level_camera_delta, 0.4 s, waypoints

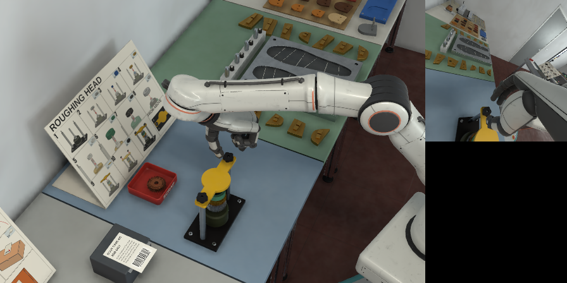R 45 1114 1011, 1 100 0, 84 0 54, 40, tips 21 36 177, 34 97 178, 9 97 178, -14 58 92, -30 55 84. Base. Camera 1350, 0 73 68, 100 0 0

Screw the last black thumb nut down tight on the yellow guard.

R530460480500422500540t500480500i499520500m500520501r500499502l500500500 B500500500
